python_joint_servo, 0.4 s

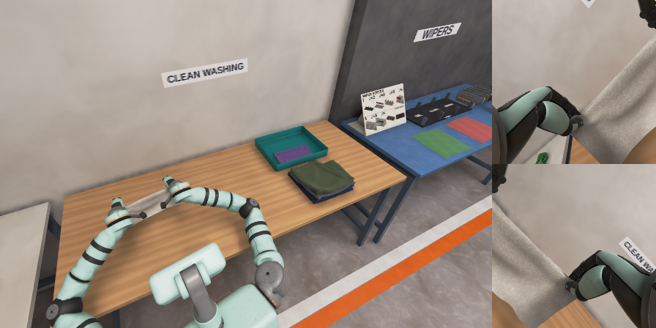R joints 98 46 -43 93 66 -102 88, 698 -98 263, 45 0 -89, 89 0 45, 2, tips 12 37 102, 14 52 105, 3 51 105. L joints 100 48 -46 94 67 -101 89, 697 104 262, 45 0 -89, -89 0 -45, 2, tips 12 -36 103, 15 -51 105, 4 -50 106. Torso joints 121. Base. Camera -137 37 1064, 63 -42 -65, -56 -83 -2
right.servo_j([1.717, 0.799, -0.749, 1.627, 1.152, -1.789, 1.529])
right.gripper.move(0.002)
right.move_thumb(0.012, 0.037, 0.102)
right.move_index(0.014, 0.052, 0.105)
right.move_middle(0.003, 0.051, 0.105)
left.servo_j([1.739, 0.837, -0.800, 1.640, 1.170, -1.758, 1.551])
left.gripper.move(0.002)
left.move_thumb(0.012, -0.036, 0.103)
left.move_index(0.015, -0.051, 0.105)
left.move_middle(0.004, -0.050, 0.106)
torso.move(0.121)
base.move(0.000, 0.000, 0.000)

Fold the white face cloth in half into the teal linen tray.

right.servo_j([1.716, 0.801, -0.748, 1.628, 1.152, -1.789, 1.529])
right.gripper.move(0.000)
right.move_thumb(0.016, 0.058, 0.090)
right.move_index(0.016, 0.033, 0.097)
right.move_middle(0.004, 0.043, 0.101)
left.servo_j([1.739, 0.837, -0.800, 1.640, 1.169, -1.760, 1.553])
left.gripper.move(0.000)
left.move_thumb(0.016, -0.059, 0.091)
left.move_index(0.017, -0.031, 0.096)
left.move_middle(0.004, -0.040, 0.101)
base.move(0.003, -0.115, -0.024)
